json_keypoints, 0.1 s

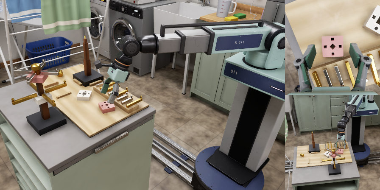R 709 -327 74, 42 -13 -90, -29 -96 0, 72. Base. Camera 1222 390 635, -60 -60 -53, -72 69 4
{"arm": {"points": [658.3, -312.2, 182.2, 721.7, -283.1, 74.2, 695.4, -371.5, 74.3]}, "base": [0.0, 0.0, 0.000]}

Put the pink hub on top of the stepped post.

{"arm": {"points": [658.3, -312.1, 153.3, 721.6, -283.0, 45.3, 695.4, -371.5, 45.5]}}
